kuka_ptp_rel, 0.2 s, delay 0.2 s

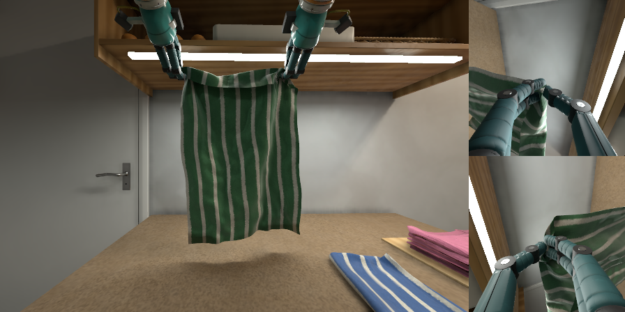R joints 102 57 -52 101 45 -83 -118, 618 -145 1343, 94 0 -33, -33 0 -94, 0, tips 0 -9 145, 12 3 146, -12 5 146. L joints 99 55 -47 100 -137 86 59, 617 147 1348, 94 0 -33, 33 0 94, 0, tips 0 -1 144, 12 -10 148, -12 -16 145. Torso joints 487. Base. Head 0 0. Camera 198 0 1117, 100 0 0, 0 -100 0

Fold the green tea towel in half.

R: PTP_REL {A1 1.78, A2 0.89, A3 1.87, A4 2.10, A5 6.62, A6 -5.61, A7 0.57}
L: PTP_REL {A1 1.63, A2 0.84, A3 2.14, A4 2.13, A5 6.36, A6 5.53, A7 0.56}
